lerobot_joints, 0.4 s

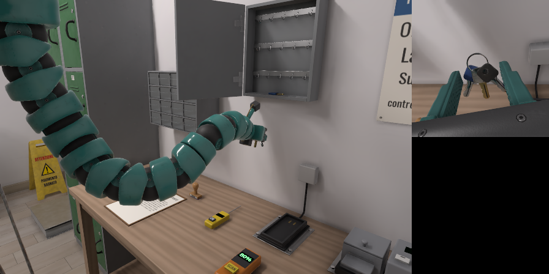R joints 57 8 21 25 66 -19 -15, 477 -735 369, 80 -46 -38, -51 -86 -4, 50. Torso joints 835. Camera -449 -550 616, 97 0 -26, 0 -100 0
{"j1.pos": 56.9, "j2.pos": 8.1, "j3.pos": 20.8, "j4.pos": 25.5, "j5.pos": 65.7, "j6.pos": -19.1, "j7.pos": -15.4, "grip.pos": 46, "t1.pos": 834.6}

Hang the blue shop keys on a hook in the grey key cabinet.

{"j1.pos": 50.6, "j2.pos": 9.8, "j3.pos": 20.8, "j4.pos": 24.4, "j5.pos": 51.5, "j6.pos": -15.9, "j7.pos": 5.9, "grip.pos": 43, "t1.pos": 834.7}
